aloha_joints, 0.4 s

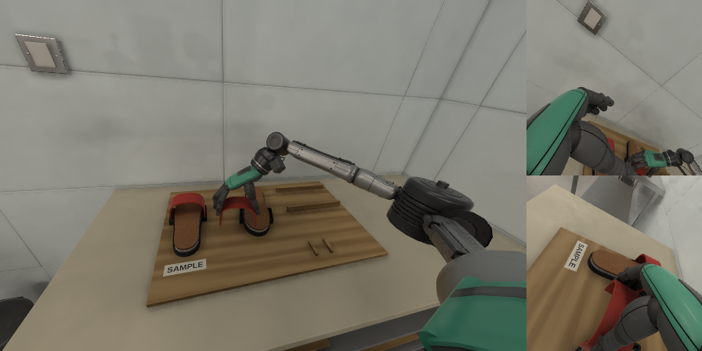R joints 84 58 -71 83 111 -71 -42, 552 -239 906, -13 6 -99, 44 90 -1, 96, tips 15 -12 123, 21 101 125, 4 101 125, -13 101 121, -28 94 107. L joints 57 35 -4 101 86 -73 61, 566 155 1194, -2 -97 -23, -100 2 3, 96, tips 15 12 123, 21 -106 124, 4 -106 125, -13 -107 122, -28 -104 102. Torso joints 203. Head -31 21. Camera 159 -49 1276, 72 -49 -49, -51 -85 9
[1.003, 0.611, -0.062, 1.768, 1.495, -1.273, 1.067, 1.00, 0.015, 0.012, 0.123, 0.021, -0.106, 0.124, 0.004, -0.106, 0.125, -0.013, -0.107, 0.122, -0.028, -0.104, 0.102, 1.472, 1.015, -1.246, 1.455, 1.943, -1.243, -0.726, 1.00, 0.015, -0.012, 0.123, 0.021, 0.101, 0.125, 0.004, 0.101, 0.125, -0.013, 0.101, 0.121, -0.028, 0.094, 0.107, 0.203, -0.547, 0.368]

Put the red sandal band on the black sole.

[1.002, 0.611, -0.062, 1.767, 1.496, -1.273, 1.066, 1.00, 0.015, 0.012, 0.123, 0.021, -0.106, 0.124, 0.004, -0.106, 0.125, -0.013, -0.107, 0.122, -0.028, -0.104, 0.102, 1.498, 0.947, -1.248, 1.108, 1.992, -1.368, -0.983, 0.86, 0.013, 0.013, 0.128, 0.021, 0.086, 0.127, 0.004, 0.093, 0.125, -0.012, 0.097, 0.122, -0.028, 0.094, 0.107, 0.203, -0.547, 0.368]
